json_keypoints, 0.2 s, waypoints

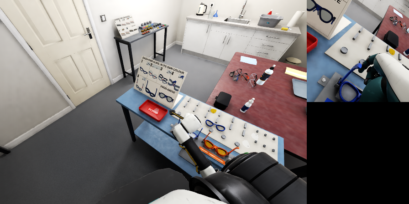R 358 -366 68, 12 9 -99, 57 -82 0, 47, tips 15 3 123, 15 87 121, 6 44 75, -10 40 66, -21 39 60. Base. Head -23 47. Camera 62 -35 714, 63 -26 -73, -39 -92 0
{"arm": {"points": [343.3, -376.8, 186.1, 338.7, -338.5, 67.6, 377.2, -393.3, 67.4], "thumb": [15.3, 3.4, 123.1], "index": [15.5, 87.0, 121.2], "middle": [5.9, 43.8, 74.7], "ring": [-9.8, 40.0, 65.9], "little": [-21.0, 39.2, 59.8]}, "base": [0.0, 0.0, 0.000], "head": [-0.400, 0.822]}

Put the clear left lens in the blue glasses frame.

{"arm": {"points": [363.4, -408.6, 190.2, 363.5, -375.8, 71.6, 390.7, -422.5, 71.0], "thumb": [15.8, 13.9, 110.0], "index": [15.4, 79.9, 110.0], "middle": [5.8, 43.8, 74.5], "ring": [-9.9, 40.0, 65.8], "little": [-21.7, 39.3, 59.4]}, "base": [-0.1, -0.2, 0.000]}
